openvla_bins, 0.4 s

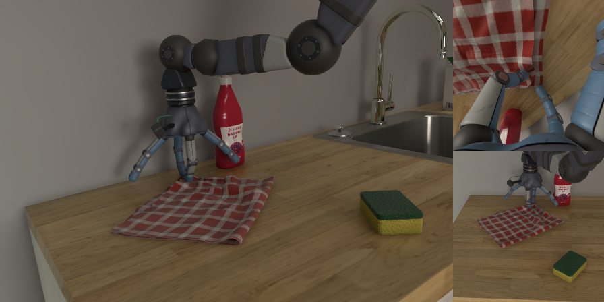R -85 49 827, 5 96 26, -38 -22 90, 27, tips 0 -12 147, 113 0 130, 0 31 147, -114 0 129. Base. Camera 276, -7 -96 -26

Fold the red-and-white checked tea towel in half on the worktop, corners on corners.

128 131 129 129 126 130 47 128 128 128 128 128 128 128 128 128 128 128 128 128 128 128
